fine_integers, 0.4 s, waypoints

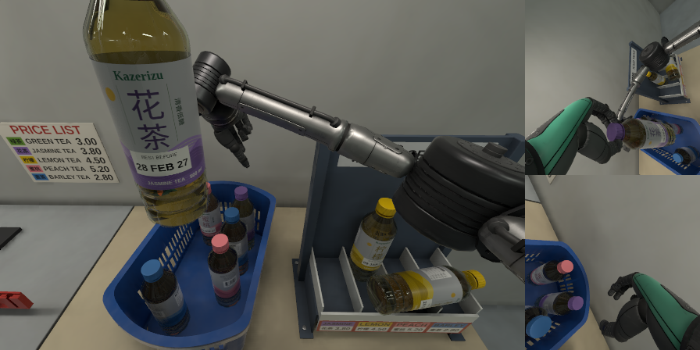R 604 48 322, 12 -39 -91, 95 31 -1, 45, tips 15 17 124, 24 77 125, 7 77 125, -10 40 66, -22 40 59. L 326 81 625, 31 25 -92, -63 77 0, 24, tips 14 -28 124, 24 -67 125, 6 -66 125, -10 -43 56, -22 -42 51. Base. Head 0 28. Camera 149 0 590, 82 0 -58, 0 -100 0
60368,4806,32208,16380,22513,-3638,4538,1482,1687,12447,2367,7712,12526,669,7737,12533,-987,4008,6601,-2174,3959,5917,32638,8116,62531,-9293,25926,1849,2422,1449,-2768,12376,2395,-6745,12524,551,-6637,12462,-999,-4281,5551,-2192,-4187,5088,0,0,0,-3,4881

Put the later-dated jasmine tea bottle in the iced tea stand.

60980,5289,27454,20017,19700,-4614,4517,1492,1664,12448,2366,7724,12527,667,7742,12529,-987,4009,6610,-2159,3959,5924,32571,8081,62673,-9278,25926,1838,924,1808,-5877,11078,2099,-4841,11904,543,-5170,11791,-1051,-4235,5567,-2152,-4187,5084,2,-10,-2,-1,4879
